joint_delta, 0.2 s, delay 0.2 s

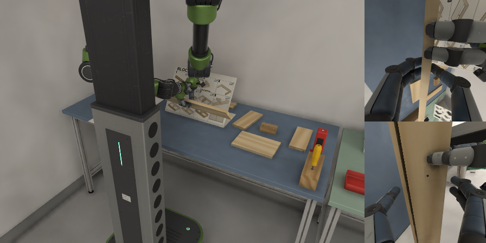R joints -28 21 62 5 -93 -145, 402 28 195, -77 8 -63, -62 10 78, 102, tips 0 -61 145, 12 59 147, -12 58 147. L joints -65 -21 101 -80 -54 -87, 368 -21 206, 58 -10 -81, 80 -13 59, 8, tips 0 15 144, 12 -10 146, -12 -9 146. Torso joints 823. Base. Camera -880 -673 905, 76 42 -50, 48 -88 -1

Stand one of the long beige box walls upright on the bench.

R503505498500497497503t500498501i500503500m500503500 L498500501499498498492t500463476i500530482m500530482 B500500500
